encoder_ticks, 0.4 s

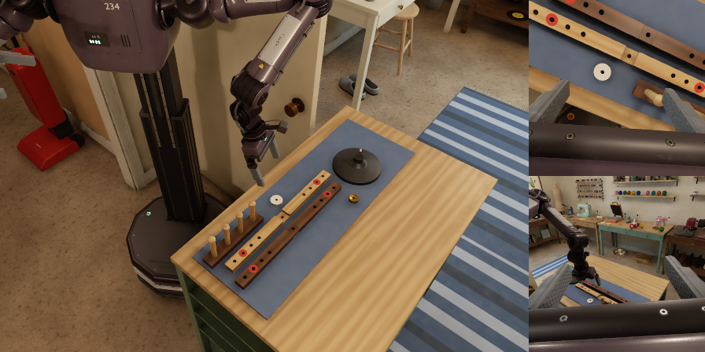R joints 44 44 -13 113 -65 36 -115, 444 -55 591, -3 100 -7, 100 3 5, 110. L joints 37 102 -71 133 -63 -32 16, 259 437 190, 9 30 -95, 97 -25 1, 110. Torso joints 912. Base. Camera 1090 529 1087, -66 -8 -74, -12 99 0
2543,2551,1905,3335,1313,2455,740,110,2474,3208,1235,3566,1333,1679,2234,110,912,0,0,2048

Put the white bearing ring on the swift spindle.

2545,2551,1904,3334,1313,2455,740,110,2475,3230,1198,3568,1322,1651,2314,110,912,0,0,2048
